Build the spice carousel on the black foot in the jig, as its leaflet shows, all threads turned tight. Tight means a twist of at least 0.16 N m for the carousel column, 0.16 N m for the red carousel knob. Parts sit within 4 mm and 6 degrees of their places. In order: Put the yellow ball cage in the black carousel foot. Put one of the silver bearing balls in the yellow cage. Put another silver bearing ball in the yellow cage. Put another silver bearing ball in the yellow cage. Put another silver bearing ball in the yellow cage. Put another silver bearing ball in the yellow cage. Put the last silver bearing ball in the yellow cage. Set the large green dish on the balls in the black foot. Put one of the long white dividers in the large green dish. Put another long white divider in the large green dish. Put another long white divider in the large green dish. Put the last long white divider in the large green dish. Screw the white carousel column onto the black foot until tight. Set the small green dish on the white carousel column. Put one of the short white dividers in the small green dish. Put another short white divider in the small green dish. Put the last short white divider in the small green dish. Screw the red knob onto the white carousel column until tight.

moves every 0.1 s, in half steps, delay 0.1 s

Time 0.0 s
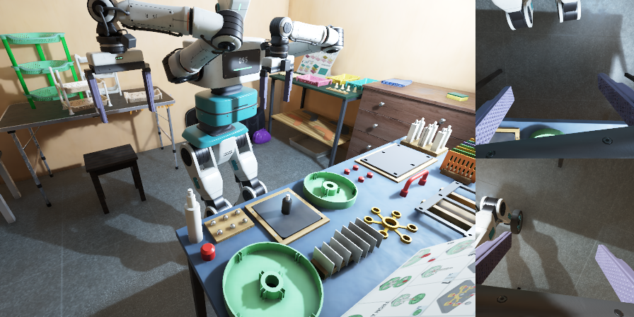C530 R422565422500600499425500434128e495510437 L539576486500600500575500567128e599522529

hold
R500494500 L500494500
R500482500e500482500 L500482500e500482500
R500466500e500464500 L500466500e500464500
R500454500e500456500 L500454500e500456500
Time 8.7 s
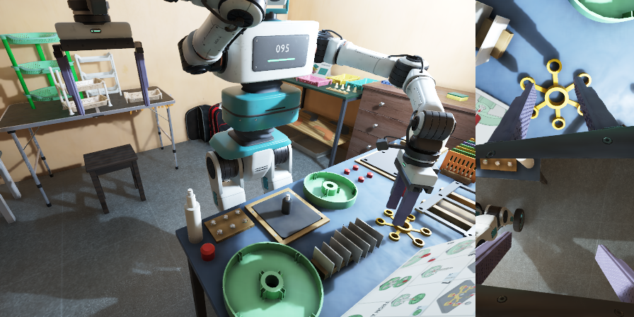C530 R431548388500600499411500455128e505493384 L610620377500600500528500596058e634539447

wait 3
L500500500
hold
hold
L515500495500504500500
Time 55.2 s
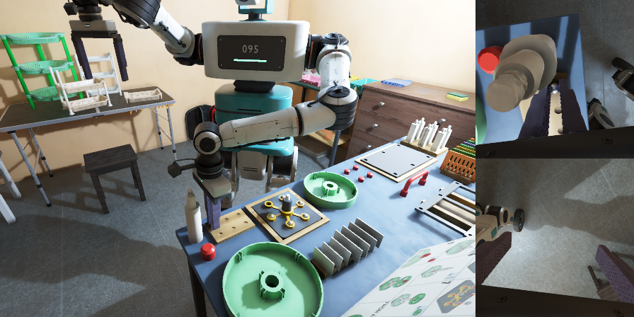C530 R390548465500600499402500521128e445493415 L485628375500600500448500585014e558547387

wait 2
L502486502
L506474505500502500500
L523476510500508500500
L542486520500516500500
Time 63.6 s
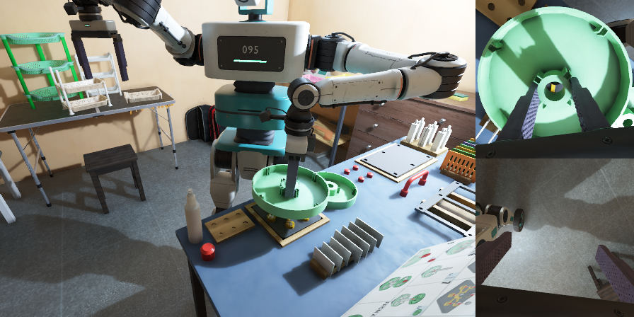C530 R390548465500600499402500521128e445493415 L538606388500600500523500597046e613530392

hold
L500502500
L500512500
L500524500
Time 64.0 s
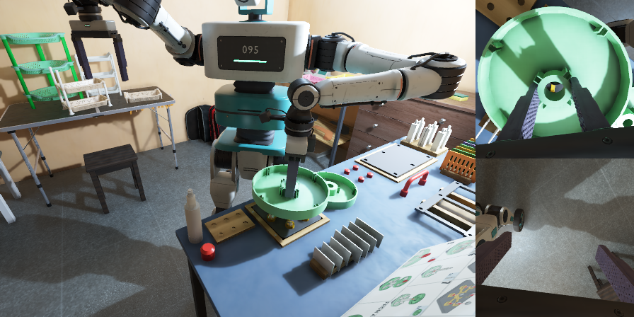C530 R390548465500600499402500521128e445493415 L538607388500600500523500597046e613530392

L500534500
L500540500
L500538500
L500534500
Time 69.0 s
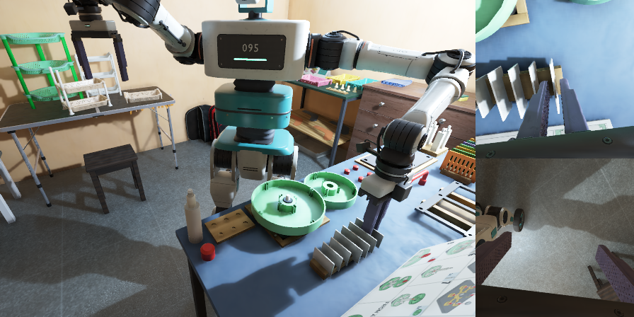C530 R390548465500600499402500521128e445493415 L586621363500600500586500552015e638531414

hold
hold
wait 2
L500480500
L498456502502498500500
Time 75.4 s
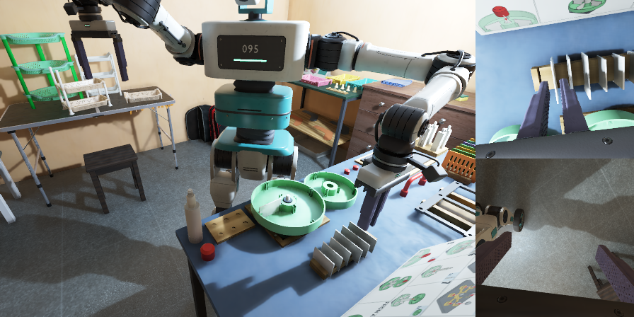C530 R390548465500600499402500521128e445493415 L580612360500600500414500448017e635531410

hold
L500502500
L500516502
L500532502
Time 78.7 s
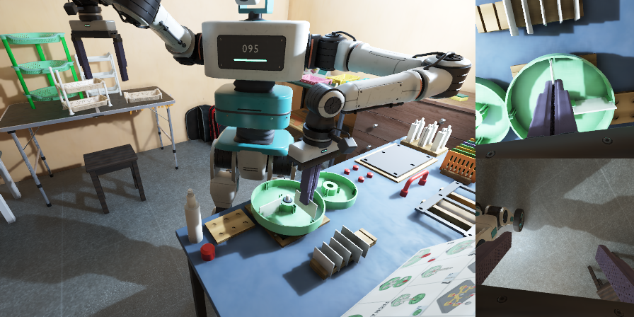C530 R390548465500600499402500521128e445493415 L546606374500600500415500448002e618531395

L500524500500498500500
L500530500
L498530500
L500528500
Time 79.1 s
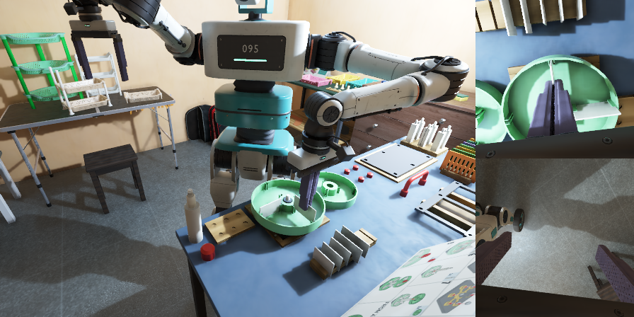C530 R390548465500600499402500521128e445493415 L546611374500600500415500447002e618533395

L500522500
L500512500
hold
hold
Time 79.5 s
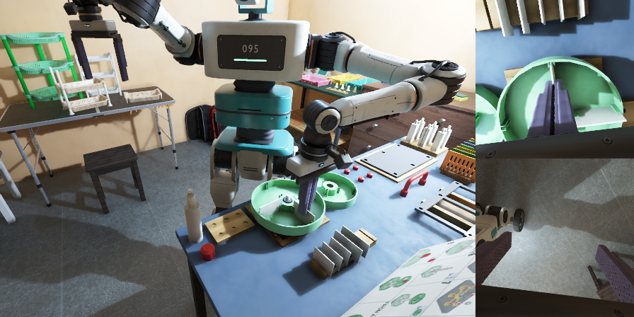C530 R390548465500600499402500521128e445493415 L546615374500600500415500447002e617535395

L500502500500500500515
hold
hold
hold
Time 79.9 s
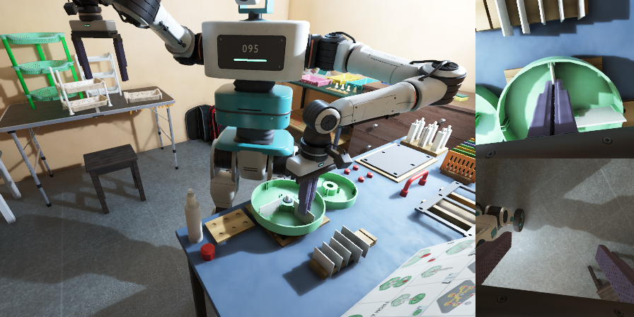C530 R390548465500600499402500521128e445493415 L546615374500600500415500447002e617535395

hold
hold
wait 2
L502480498
L507464495
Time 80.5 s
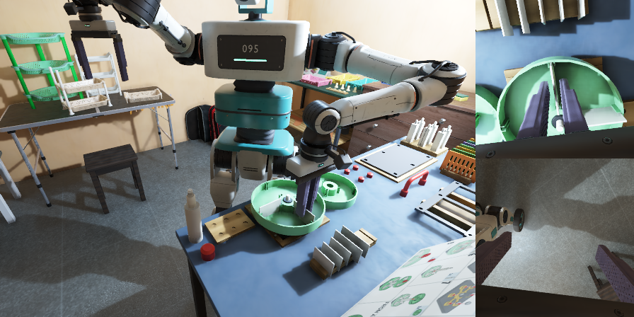C530 R390548465500600499402500521128e445493415 L546615374500600500415500447017e617535395

L521466486
L543476474
L566490458
L581502450
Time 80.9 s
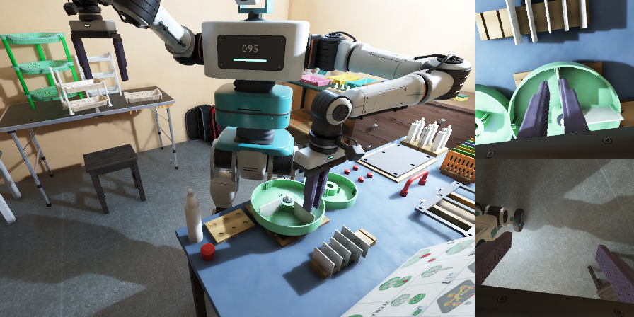C530 R390548465500600499402500521128e445493415 L551608371500600500415500447017e621532397

L583512448
L577516449
L562514462e517496516
L543510474e509496509
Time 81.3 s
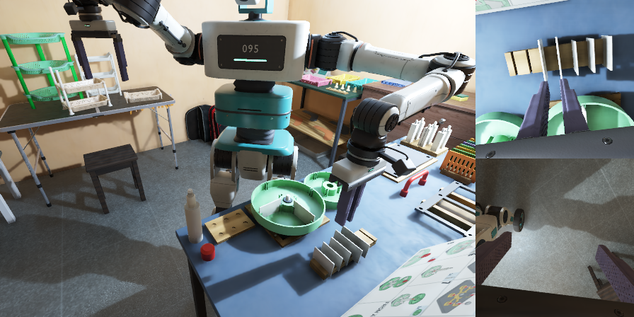C530 R390548465500600499402500521128e445493415 L569610360500600500415500447017e629532404

L521506486e502498502
hold
L500500500
hold
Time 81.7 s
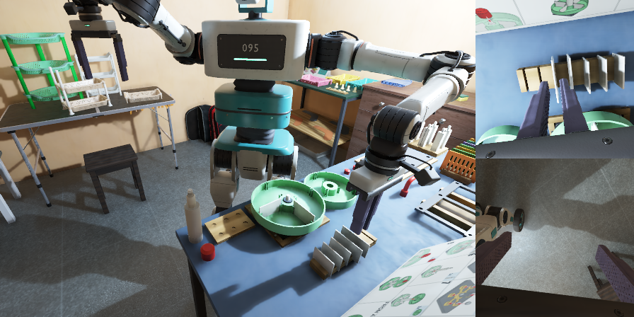C530 R390548465500600499402500521128e445493415 L575612356500600500415500447017e630531405

L500502500
L500516500
L500534500
L500542500
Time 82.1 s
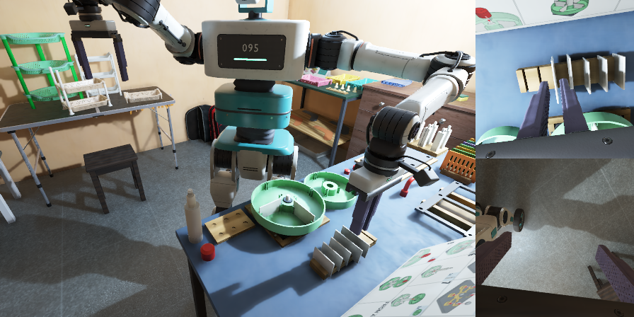C530 R390548465500600499402500521128e445493415 L574613356500600500415500447017e630531405

L500538500
L500522502
hold
L500500500
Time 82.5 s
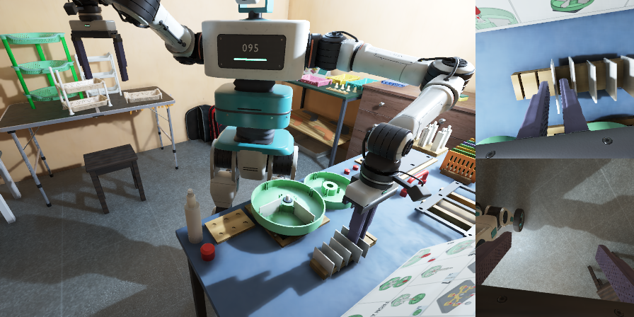C530 R390548465500600499402500521128e445493415 L575621356500600500415500447017e629534404

L500500500500500500483
hold
hold
hold
L500500500
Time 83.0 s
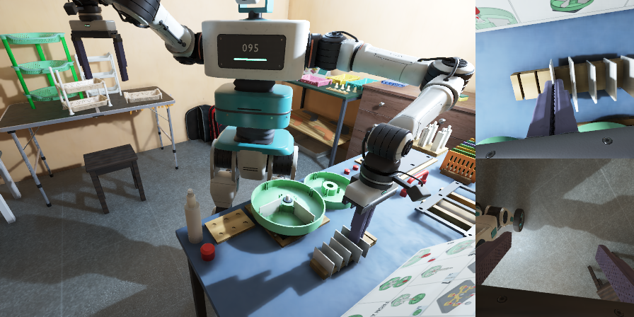C530 R390548465500600499402500521128e445493415 L574621356500600500415500447002e629534405

hold
hold
L500480500500502500500
L498460504500506500500
L486454521500524500500
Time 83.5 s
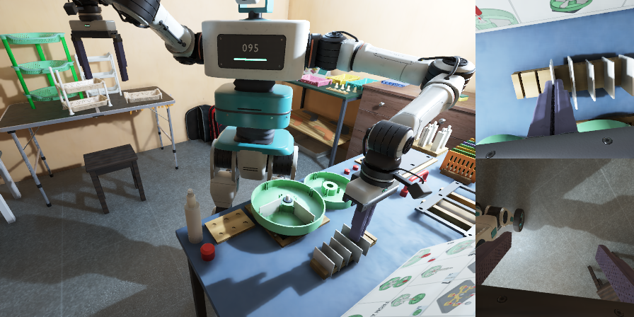C530 R390548465500600499402500521128e445493415 L574618356500600500414500448002e629534405

L476456540500544498500
L469454555500562498500
L462458565502572500500
L459472568502576500500
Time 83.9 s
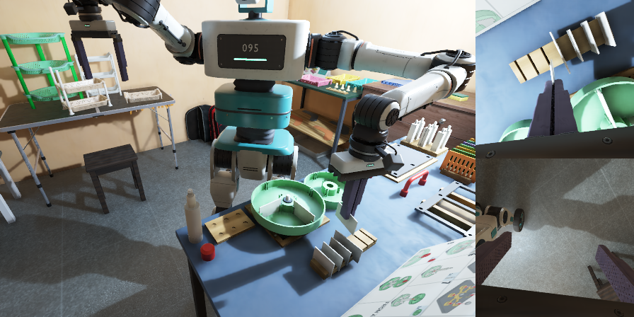C530 R390548465500600499402500521128e445493415 L569608366501600499401500484002e631531406

L461488569502578500500e496492496
L461498569502578500500e493490491
L459502568502576500500e487496487
L459502568502576500500e485502485
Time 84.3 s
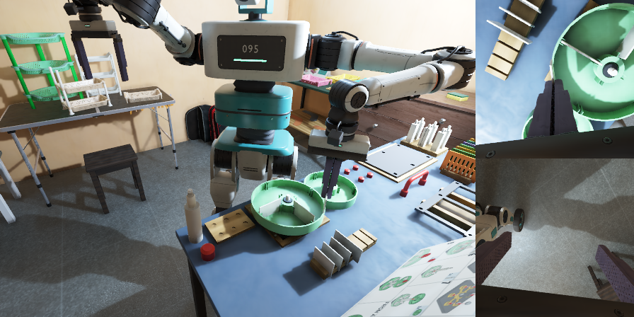C530 R390548465500600499402500521128e445493415 L560605381501600499409501542002e631529405

L461502567502574500500
L467502555502562500500
L476502540502546500500
L488502523502524500500
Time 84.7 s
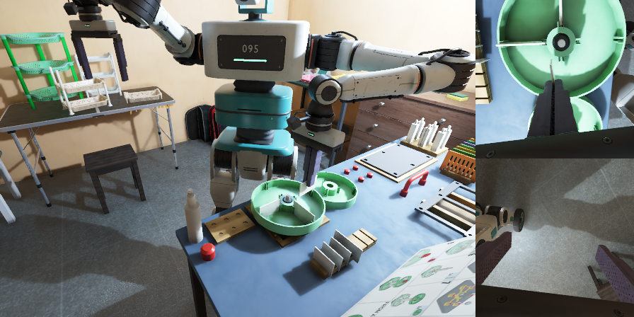C530 R390548465500600499402500521128e445493415 L552605395501600499442501581002e626529401

hold
hold
L500500498500500502500
hold
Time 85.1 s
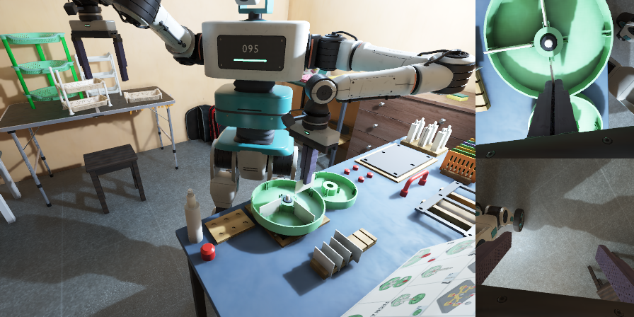C530 R390548465500600499402500521128e445493415 L551606396500600500447500585002e625530400

L500500500500500500500
hold
L500504500
L500510498
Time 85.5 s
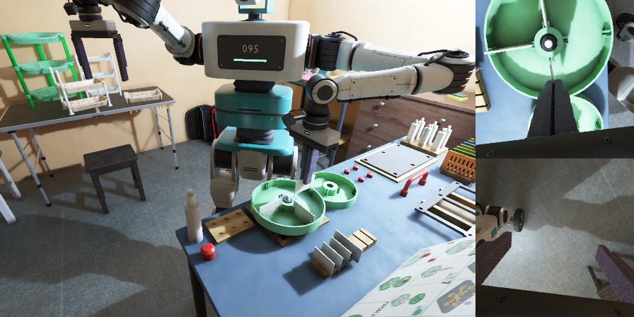C530 R390548465500600499402500521128e445493415 L551606396500600500448500585002e626530401

L500518498
L500522500
L500524500
L500526500
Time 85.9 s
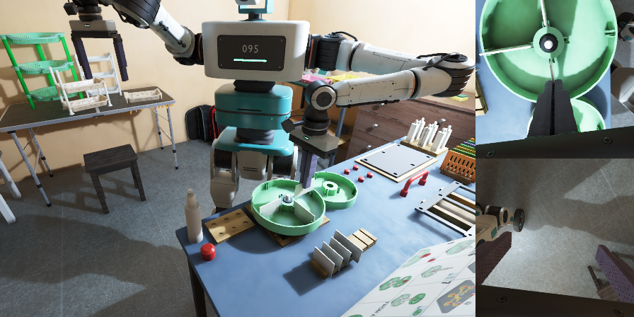C530 R390548465500600499402500521128e445493415 L551610396500600500448500585002e625531400

L500524500
L500520500
hold
L500502500
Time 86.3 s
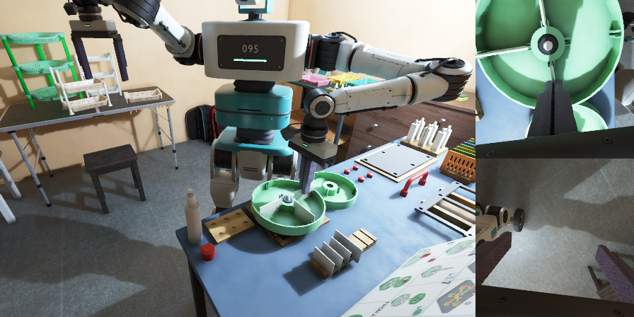C530 R390548465500600499402500521128e445493415 L551615396500600500448500585002e625534400

hold
hold
L500500500500500500515
hold
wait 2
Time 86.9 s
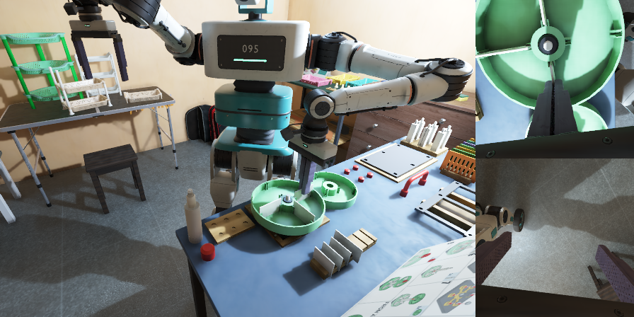C530 R390548465500600499402500521128e445493415 L551615396500600500448500585010e625534400

hold
hold
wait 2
L500480498
L503462494500496500500
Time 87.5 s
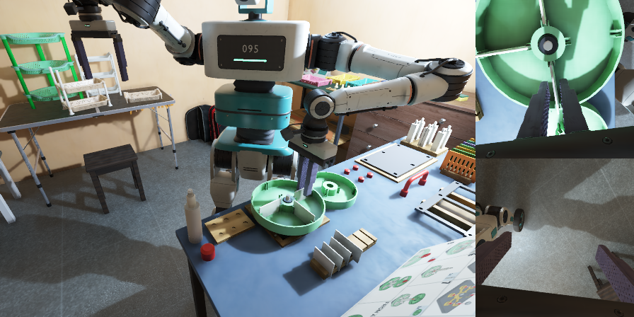C530 R390548465500600499402500521128e445493415 L551614396500600500448500585017e625534400

L508462477500476500500
L516472457500454500500
L524490440500438500500e509490509
L529502428500428500500e505492507
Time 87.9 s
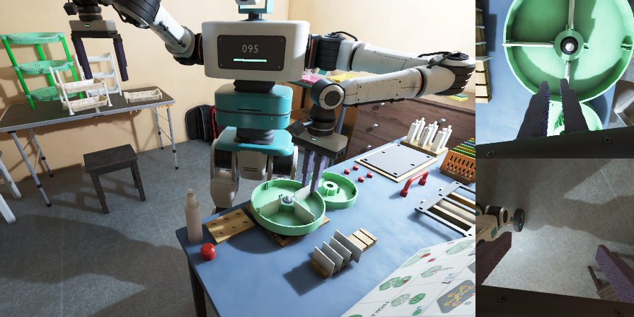C530 R390548465500600499402500521128e445493415 L554607389500600500429500570017e627531402

L529508426500424500500
L529510426500422500500
L529512426498422498500
L529510426498424498500
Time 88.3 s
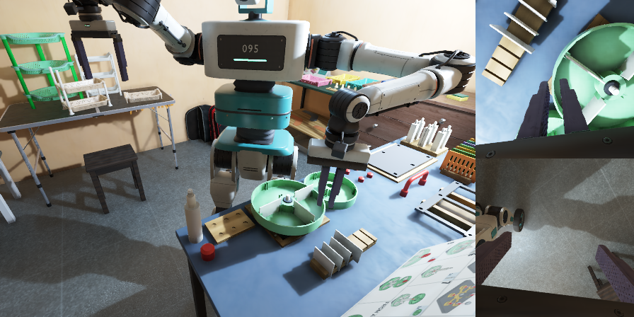C530 R390548465500600499402500521128e445493415 L560609373500600501402500518017e628531403

L529510426498424500500
L529510428498426500500
L524508440498438500500
L518506456498454500500e493496493
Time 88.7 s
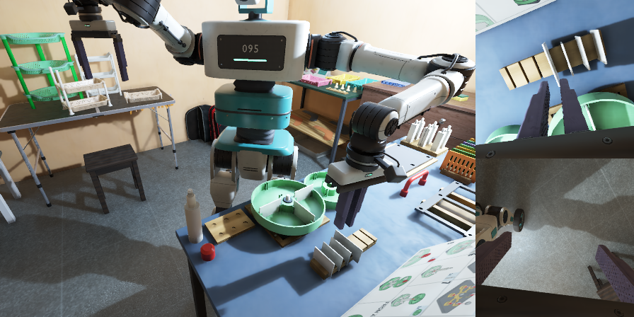C530 R390548465500600499402500521128e445493415 L567611357500600501407500462017e626532401

L510504475498476500500
L503500492498492500500
L500500500
hold
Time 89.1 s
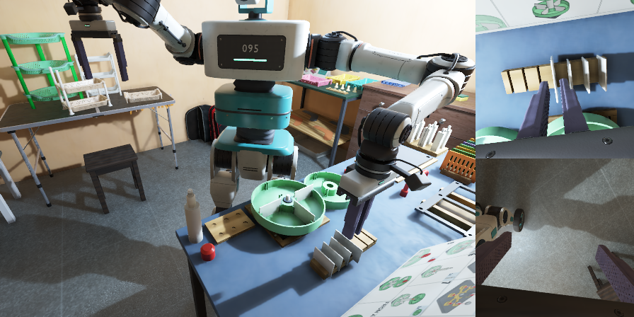C530 R390548465500600499402500521128e445493415 L568612353500600500415500447017e625532400

L500502500
L500518502
L500534502
L500540500
L502538500
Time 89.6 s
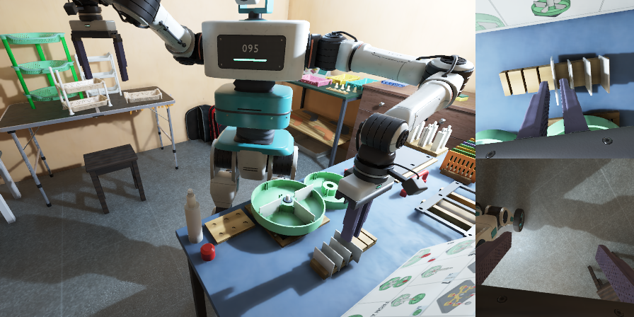C530 R390548465500600499402500521128e445493415 L568615353500600500415500447017e625533400

L500522500
hold
L500500500
L500500500500500500483
hold
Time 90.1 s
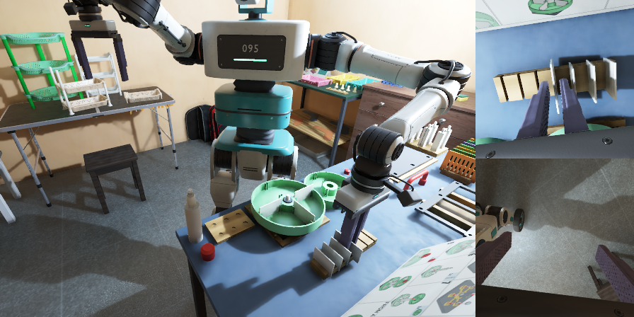C530 R390548465500600499402500521128e445493415 L568621353500600500415500447017e624535400

hold
hold
hold
hold
hold
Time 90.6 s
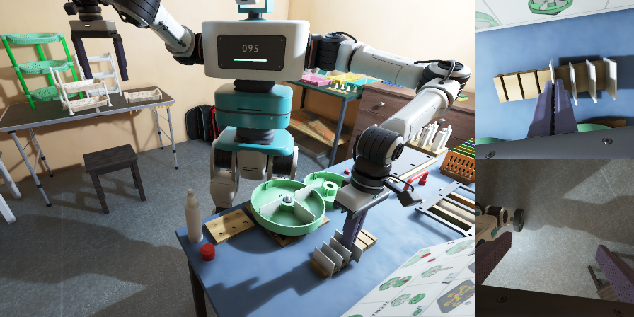C530 R390548465500600499402500521128e445493415 L568621353500600500415500447002e624535400

hold
L500482500
L498460504
L484440521
L468432541
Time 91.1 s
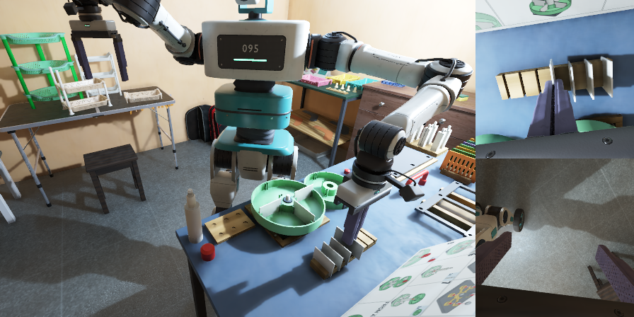C530 R390548465500600499402500521128e445493415 L568616353500600500415500447002e625534400

L452442558
L443458569
L438472576
L436480580e474490479
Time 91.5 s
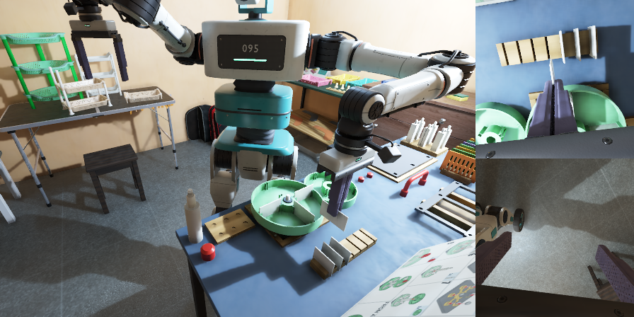C530 R390548465500600499402500521128e445493415 L559604365500600499415500447002e625530400

L436486582
L436490582
L434496580
L434500580
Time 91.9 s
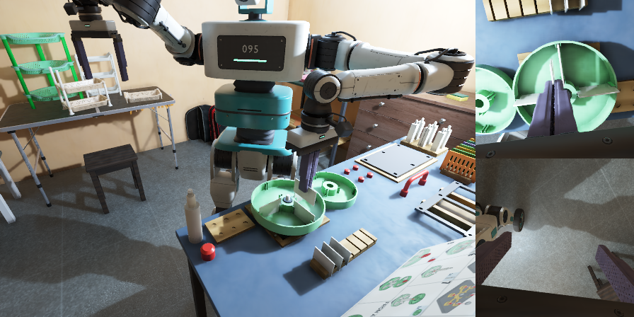C530 R390548465500600500402500521128e445493415 L544600383500600499415500447002e618529395

L441506573
L452512562
L468522541
L484530521
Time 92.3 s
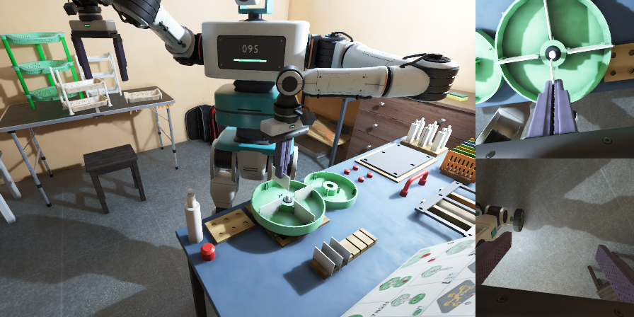C530 R390548465500600499402500521128e445493415 L532602399501600500415500447002e606531388

L495522506
hold
L500500500
hold
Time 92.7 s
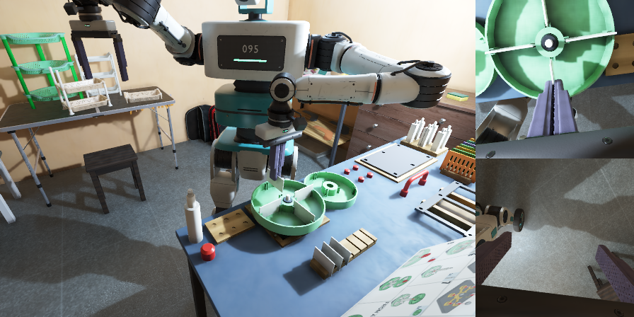C530 R390548465500600499402500521128e445493415 L530606401500600500415500447002e603534388

L500502500e498494500
L500512500e498500500
L498524500e498510500
L500530500
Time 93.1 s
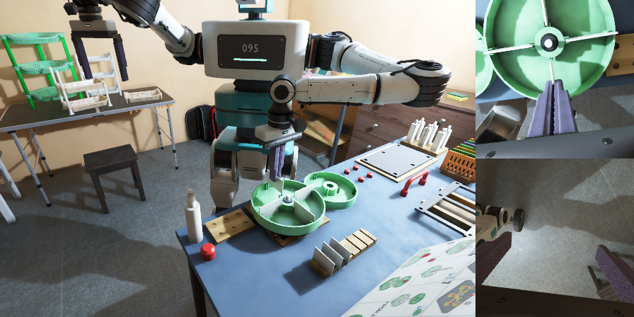C530 R390548465500600499402500521128e445493415 L529608401500600500415500447002e603534387

L500530498
L500526500
L500522500
L500512500
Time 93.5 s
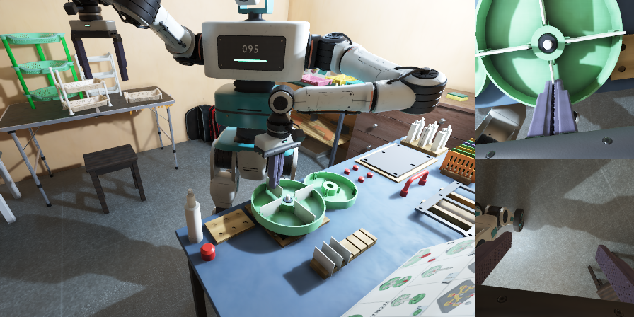C530 R390548465500600499402500521128e445493415 L529614401500600500415500447002e603537388

hold
hold
hold
L500502500500500500515
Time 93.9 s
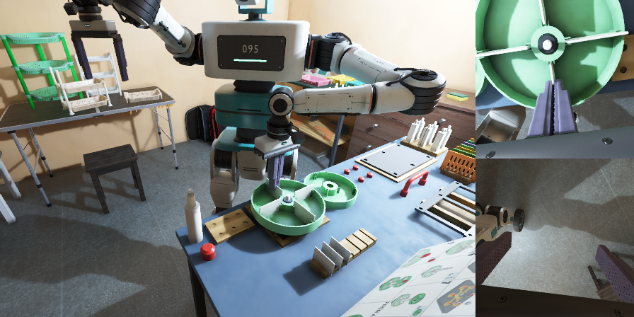C530 R390548465500600499402500521128e445493415 L529615401500600500415500447002e603538388

hold
hold
hold
hold
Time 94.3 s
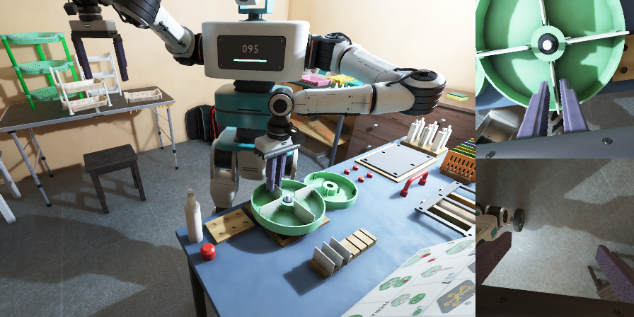C530 R390548465500600499402500521128e445493415 L529615401500600500415500447017e603538388

hold
hold
hold
L500480500
L496460498500500500540
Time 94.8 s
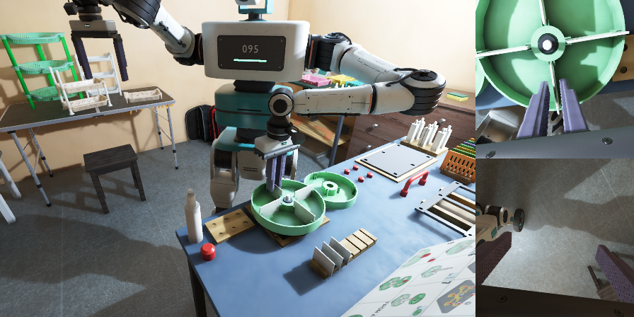C530 R390548465500600499402500521128e445493415 L529615401500600500415500447017e603538388

L481456488500500500540
L462458476500500500540
L441460462500500498540
L424458452500500500526
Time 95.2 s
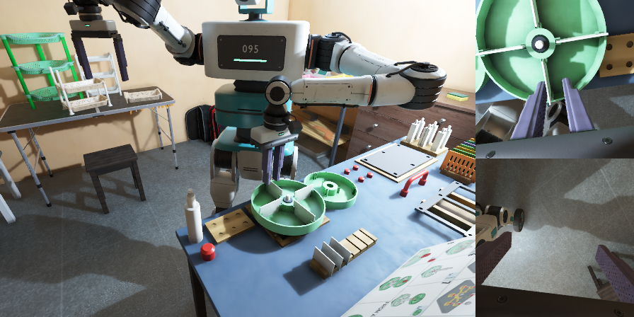C530 R390548465500600499402500521128e445493415 L525606399500600500415500447036e599534386

L417458448
L417458448
L417458446
L415460445
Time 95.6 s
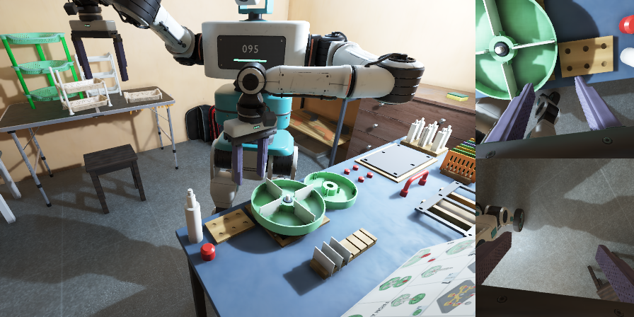C530 R390548465499600499402500521128e445493415 L508597388501600500415501447062e582530382

L415462445
L415468445
L413476445498502502500
L417484448
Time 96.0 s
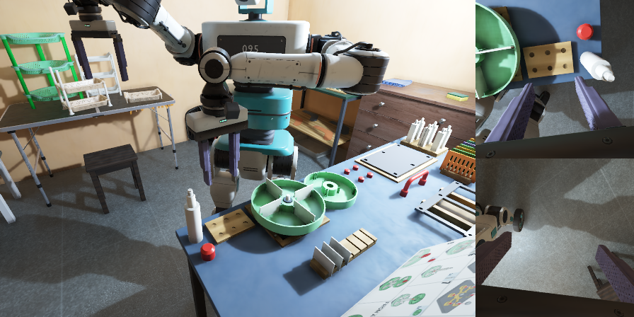C530 R390548465499600499402500521128e445493415 L489588376501600501415501447062e563525383

L436490458
L457496470
L478500482
hold
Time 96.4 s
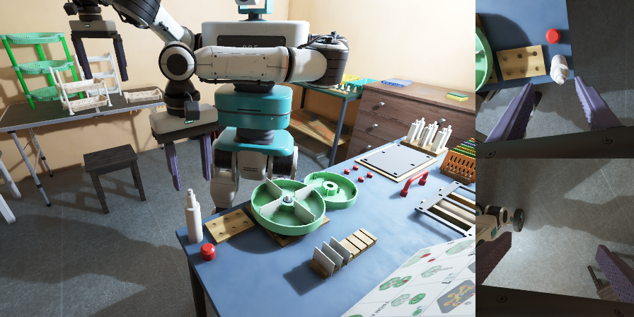C530 R390548465499600499402500521128e445493415 L474586367501600501414501448062e546523388

hold
hold
L500518500
L500536498
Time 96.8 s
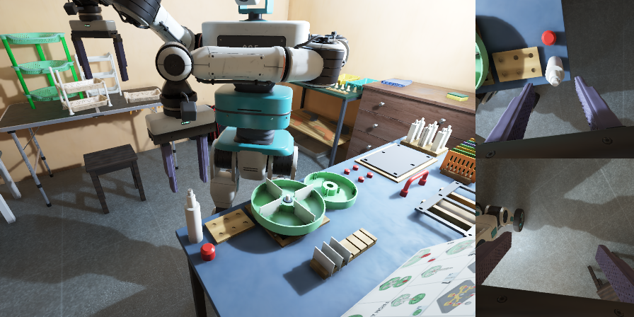C530 R390548465500600499402500521128e445493415 L474586366500600500414500448062e545523388

L500552498
L498560498
L498562498
L500560500
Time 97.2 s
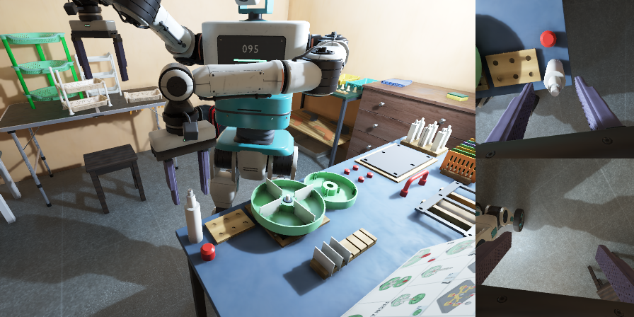C530 R390548465500600499402500521128e445493415 L473596366500600500415500448062e545528388

L500554500
L500542500
L500524500
hold
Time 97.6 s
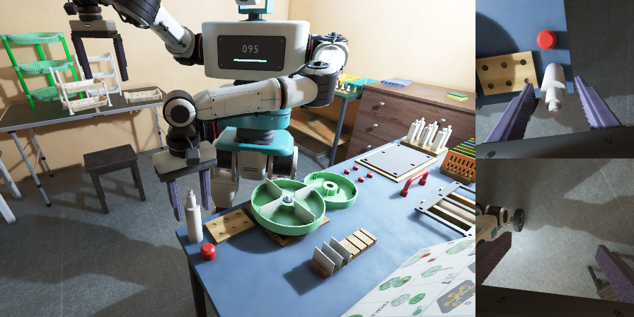C530 R390548465500600499402500521128e445493415 L473608366500600500414500448062e545534389

hold
L500500500500500500465
hold
hold
